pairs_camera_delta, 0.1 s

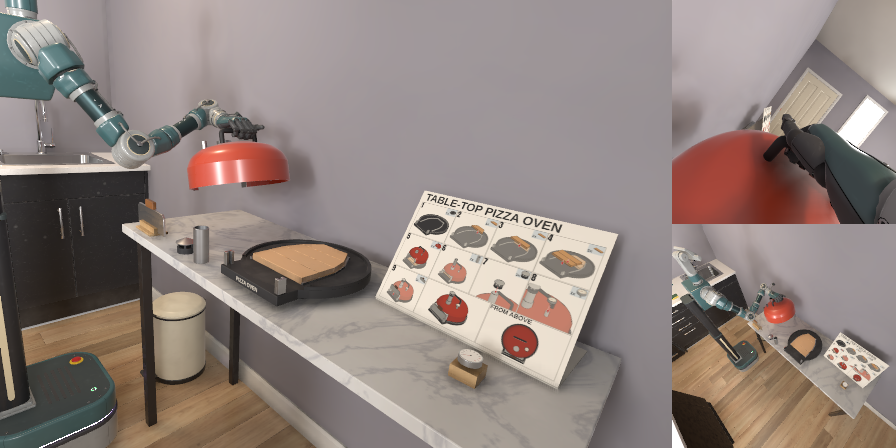R -292 -261 1300, 40 91 -11, 66 -37 -65, 0, tips 54 100 78, 22 51 81, 5 53 82, -12 49 79, -29 47 76. Base. Camera 1284, 9 -96 -26

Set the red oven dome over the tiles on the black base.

position x=+2 y=-20 z=-5 rotation rx=-0.3 ry=-0.1 rz=+0.6 thumb thumb_x=+0 thumb_y=+0 thumb_z=+0 index index_x=+0 index_y=+1 index_z=-1 middle middle_x=+0 middle_y=+0 middle_z=+0 ring ring_x=+0 ring_y=+1 ring_z=+0 little little_x=+0 little_y=+1 little_z=-1 | base forward=+0 left=+0 turn_left=+0.0
